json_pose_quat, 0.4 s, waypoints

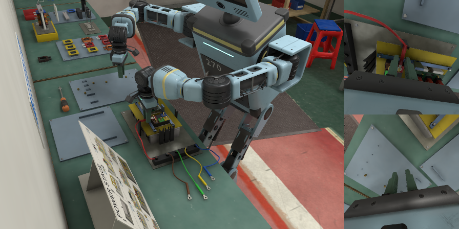R 397 -388 145, -1 -1 -100, 74 67 -1, 22. L 465 -91 86, 0 0 -100, -27 -96 1, 18. Base. Camera 1088 751 911, -53 -59 -61, -76 65 3
{"right": {"position": [0.397, -0.388, 0.145], "rotation": [0.002, -0.404, -0.915, 0.005], "gripper": 0.022}, "left": {"position": [0.465, -0.091, 0.086], "rotation": [0.003, 0.991, -0.135, -0.002], "gripper": 0.018}, "base": [0.000, 0.000, 0.000]}

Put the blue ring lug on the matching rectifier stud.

{"left": {"position": [0.465, -0.091, 0.096], "gripper": 0.015}}
